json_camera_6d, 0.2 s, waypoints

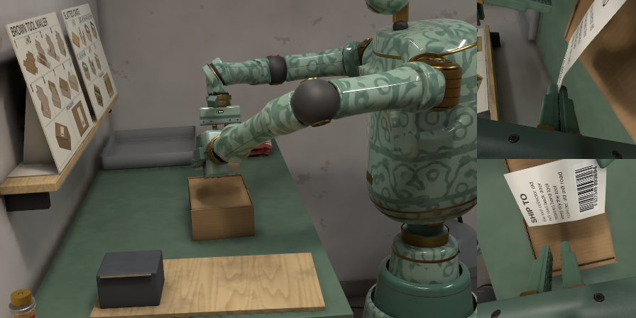R -45 -22 1765, 6 100 4, -100 6 -6, 13. L -108 11 1668, -48 23 85, 14 97 -18, 0. Base. Camera 641, -5 -96 -28
{"right": {"position": [-0.045, -0.022, 1.765], "rotation": [0.059, 0.034, -0.998, -0.996, 0.062, -0.056], "gripper": 0.013}, "left": {"position": [-0.108, 0.011, 1.668], "rotation": [0.866, -0.031, 0.499, 0.139, 0.973, -0.182], "gripper": 0.000}, "base": [0.000, 0.000, 0.000]}

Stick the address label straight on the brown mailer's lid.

{"right": {"position": [-0.044, -0.022, 1.765], "rotation": [0.059, 0.033, -0.998, -0.996, 0.062, -0.056], "gripper": 0.013}, "left": {"position": [-0.108, 0.011, 1.668], "rotation": [0.867, -0.033, 0.498, 0.141, 0.973, -0.181], "gripper": 0.000}, "base": [0.000, 0.000, 0.000]}
